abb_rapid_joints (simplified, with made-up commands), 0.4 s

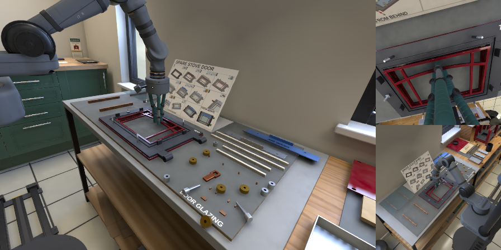R joints 1 8 47 102 -7 34 -49, 600 -64 34, 2 1 -100, 50 -87 0, 15. Torso joints 787. Base. Camera 128 -691 385, 66 61 -43, 70 -71 7
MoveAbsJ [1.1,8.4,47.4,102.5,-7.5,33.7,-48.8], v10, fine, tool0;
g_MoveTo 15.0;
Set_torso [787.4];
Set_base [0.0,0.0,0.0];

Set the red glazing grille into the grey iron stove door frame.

MoveAbsJ [1.3,7.6,50.6,97.9,-10.0,38.7,-48.6], v50, fine, tool0;
g_MoveTo 0.0;
